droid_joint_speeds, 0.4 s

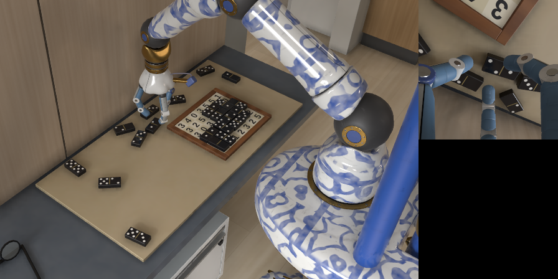R joints -5 53 -10 83 12 45 -101, 603 -16 48, 0 0 -100, -4 100 0, 43, tips 0 -29 147, 25 15 146, -25 15 147. Torso joints 527. Base. Camera -147 835 995, 41 -61 -68, -80 -60 5

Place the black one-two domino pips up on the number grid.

[0.02, 0.00, 0.08, 0.02, -0.09, -0.04, -0.23, 0.70, 0.000, 0.000, 0.000, 0.000, 0.000, 0.000, 0.000, 0.000, 0.000, 0.000, 0.000, 0.000, 0.000]
